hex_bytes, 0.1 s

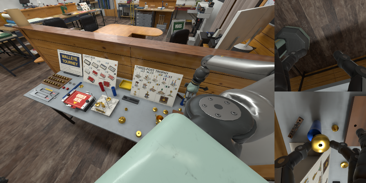R 409 590 471, 0 100 0, -27 0 -96, 36, tips 0 -27 145, 23 78 145, 0 26 146, -23 77 145. L -559 561 -61, 0 100 0, -66 0 75, 56, tips 0 37 145, 23 -95 136, 0 -36 147, -23 -95 136. Base. Camera 732, 0 75 66, 100 0 0

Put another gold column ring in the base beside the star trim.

6E38A17DC7F97FD7D1D618008008008008008008008008008008008008008008008008008008E2800800800800800800800800800800800800800800800
